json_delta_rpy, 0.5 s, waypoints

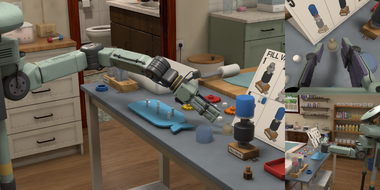R 689 -562 73, 39 -71 -58, -88 -47 0, 41. Base. Camera -526 -1539 642, 64 71 -31, 73 -68 -3

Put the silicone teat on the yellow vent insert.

{"arm": {"position": {"x": 18.8, "y": -32.5, "z": -30.2}, "rotation": {"roll": -0.1, "pitch": 0.0, "yaw": 0.0}}, "base": {"forward": -0.1, "left": -0.2, "turn_left": 0.0}}
